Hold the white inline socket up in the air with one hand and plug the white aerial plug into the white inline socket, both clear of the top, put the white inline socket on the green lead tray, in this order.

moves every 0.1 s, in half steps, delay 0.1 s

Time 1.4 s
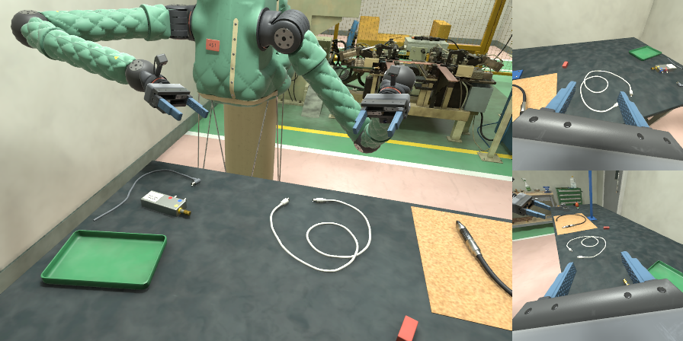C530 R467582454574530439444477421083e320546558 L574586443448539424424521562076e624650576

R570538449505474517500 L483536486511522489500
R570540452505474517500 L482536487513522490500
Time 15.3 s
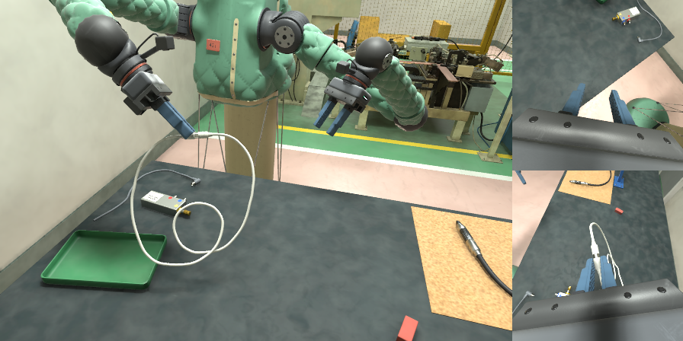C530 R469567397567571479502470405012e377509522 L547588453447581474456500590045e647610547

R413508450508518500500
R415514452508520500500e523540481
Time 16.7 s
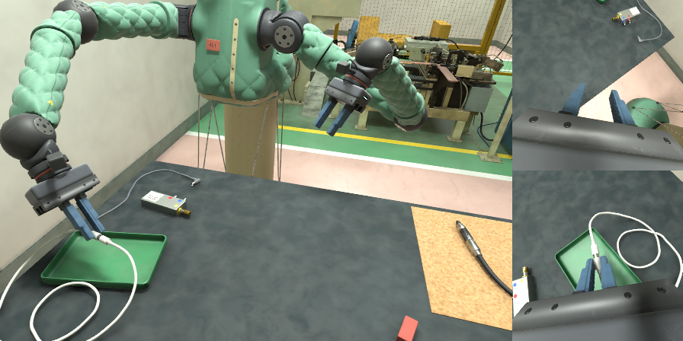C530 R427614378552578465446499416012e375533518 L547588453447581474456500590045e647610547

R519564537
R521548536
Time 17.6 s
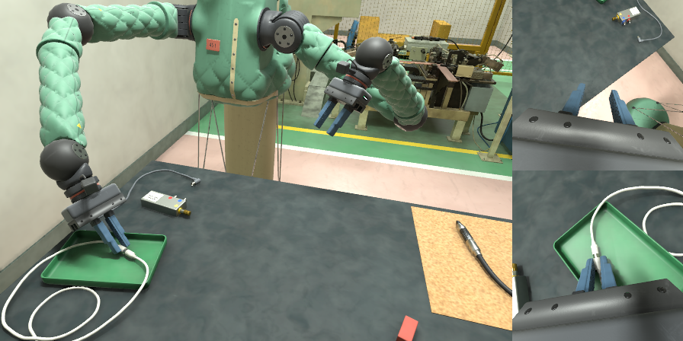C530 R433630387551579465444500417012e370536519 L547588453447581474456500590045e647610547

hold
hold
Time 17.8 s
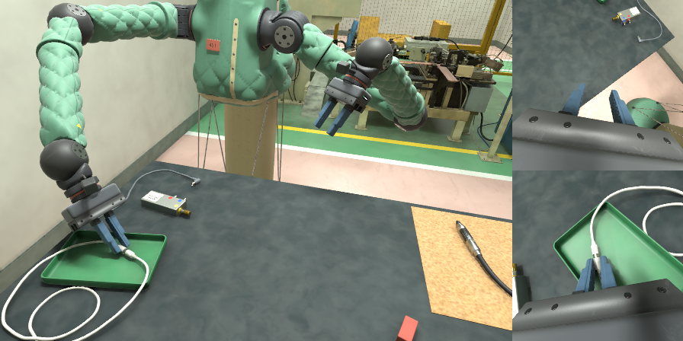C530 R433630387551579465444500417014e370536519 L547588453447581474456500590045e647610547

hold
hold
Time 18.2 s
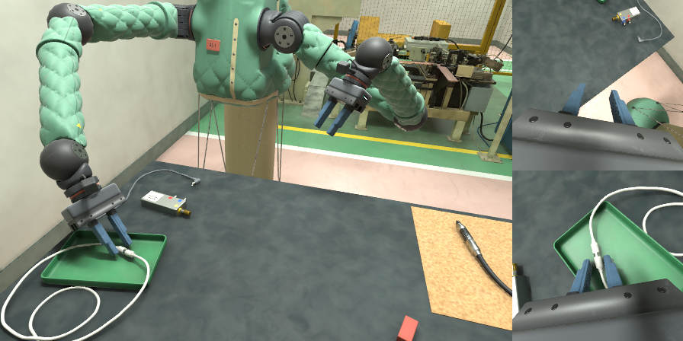C530 R432630387551579465444500417024e370536519 L547588453447581474456500590045e647610547

R481446518e494474506
R476434526500500500512e486464511
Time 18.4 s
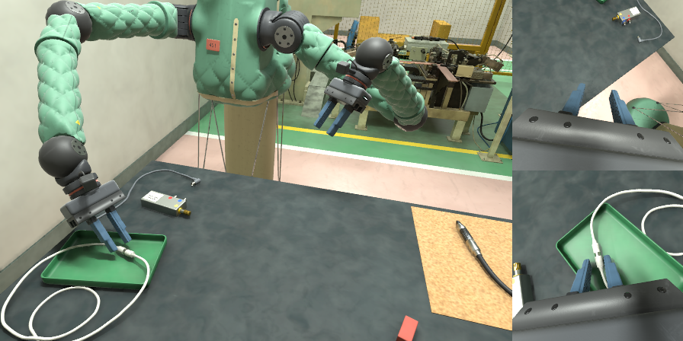C530 R432627388551579465443500417024e369533520 L547588453447581474456500590045e647610547

R473430532e480460517
R470432538500498500519e476460521
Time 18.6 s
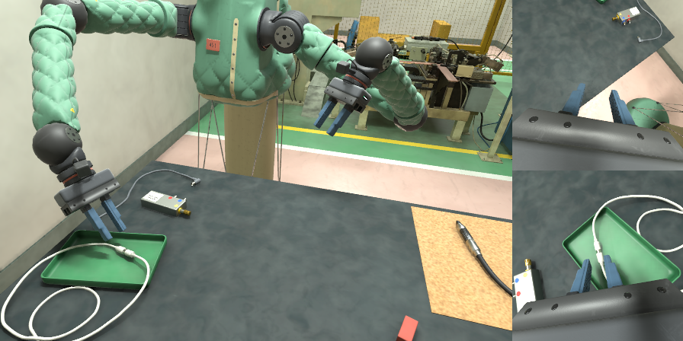C530 R429620391551579465443500418024e366527523 L547588453447581474456500590045e647610547

R471440536
R474448531
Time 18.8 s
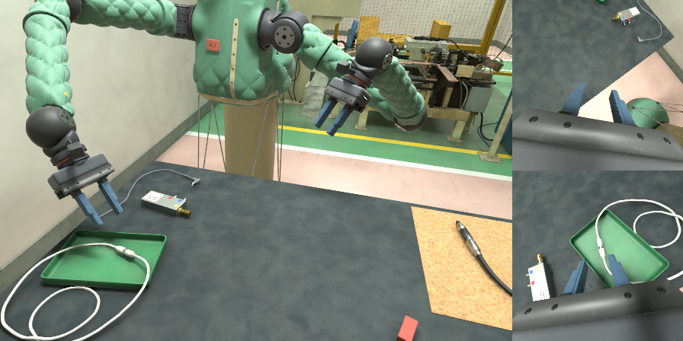C530 R426613395551579465444500417043e362520526 L547588454447581474456500590045e647610547

R481462524
R486474517
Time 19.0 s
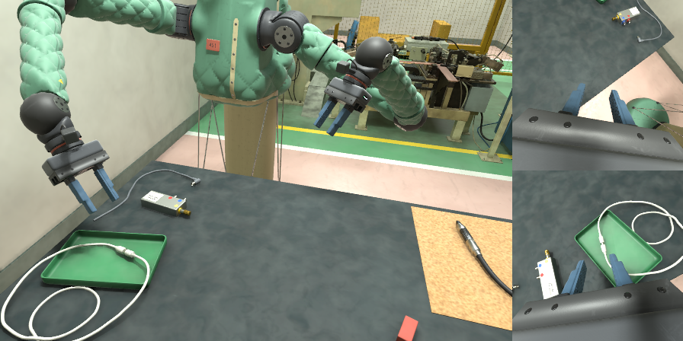C530 R423607398551579465444500417043e358515529 L547588454447581474456500590045e647610547

R494488511
R497492506500500500503
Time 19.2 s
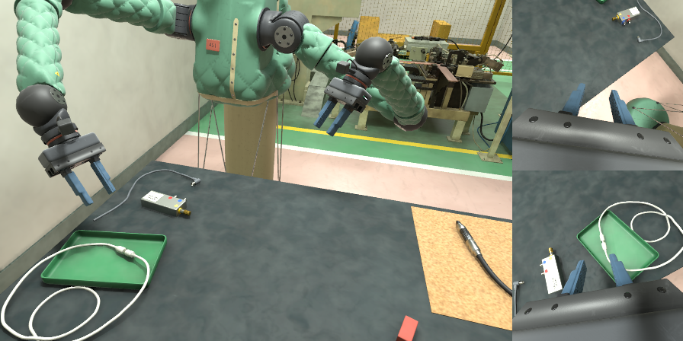C530 R422605400551579465444500417043e356513531 L547588453447581474456500590045e647610547

hold
hold
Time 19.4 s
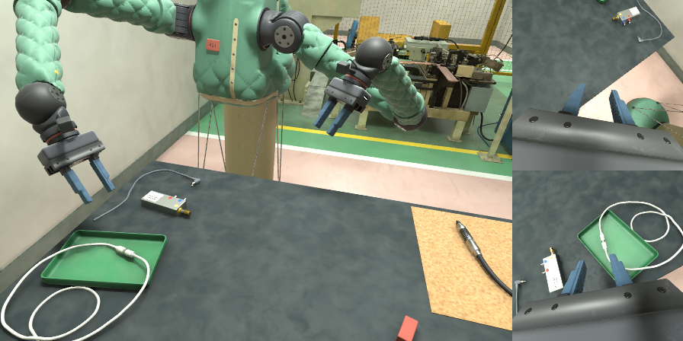C530 R422604400551579465444500417043e356513532 L547588453447581474456500590045e647610547

hold
hold
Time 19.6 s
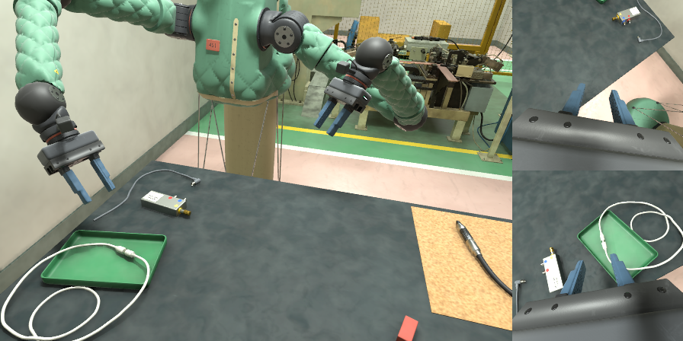C530 R422604400551579465444500417046e356512532 L547588453447581474456500590045e647610547

hold
hold
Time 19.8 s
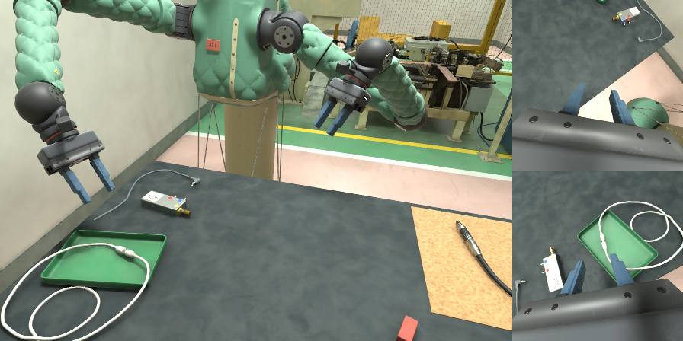C530 R422604400551579465444500417046e356512532 L547588453447581474456500590045e647610547

hold
hold
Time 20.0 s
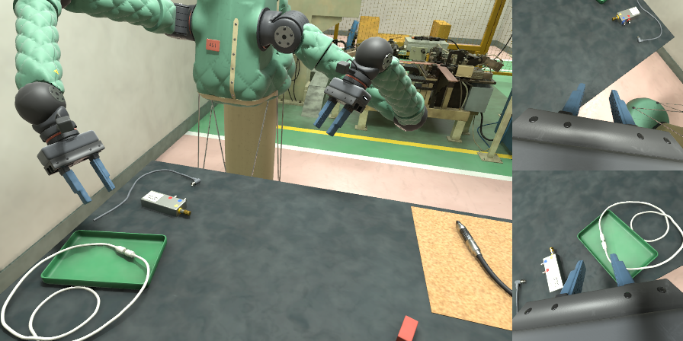C530 R422604400551579465444500417046e356512532 L547588453447581474456500590045e647610547

hold
hold
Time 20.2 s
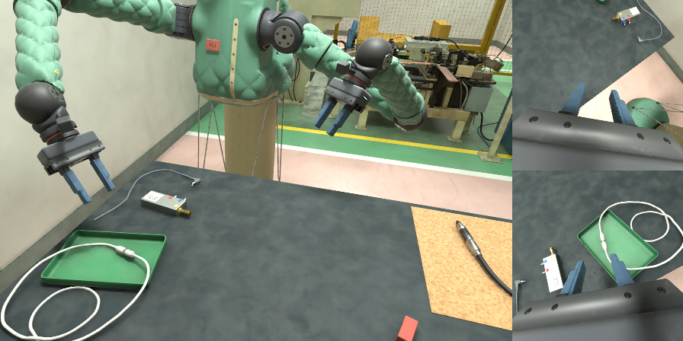C530 R422604400551579465444500417046e356512532 L547588453447581474456500590045e647610547

done
